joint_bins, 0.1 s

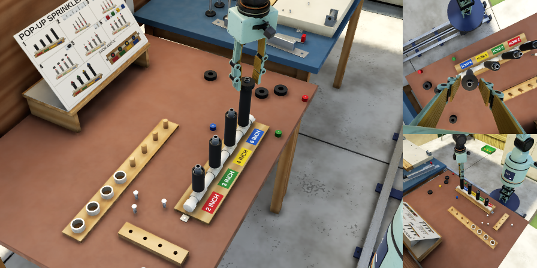R joints 22 31 113 0 36 -169, 668 -255 242, 0 0 -100, 55 83 0, 60. Torso joints 165. Camera 251 834 1109, 34 -64 -69, -88 -47 0

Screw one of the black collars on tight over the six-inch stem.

128 128 128 128 128 127 66 128
